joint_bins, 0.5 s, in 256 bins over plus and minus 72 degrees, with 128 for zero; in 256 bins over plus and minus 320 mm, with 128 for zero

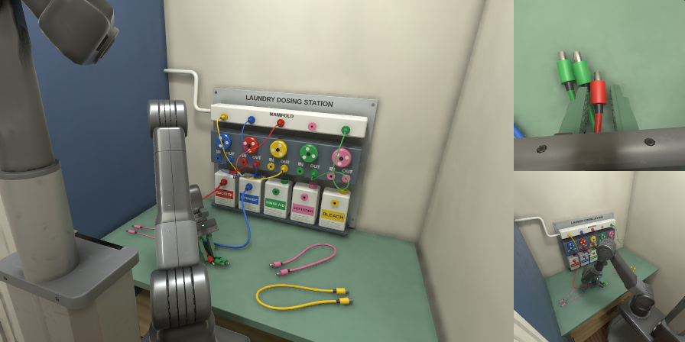R joints -37 48 96 -13 71 167, 402 124 25, -32 -50 -81, -85 53 0, 23. Torso joints 416. Base. Camera -345 -300 663, 89 31 -35, 34 -94 4

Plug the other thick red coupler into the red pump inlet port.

126 128 130 129 127 130 54 128 128 128 128
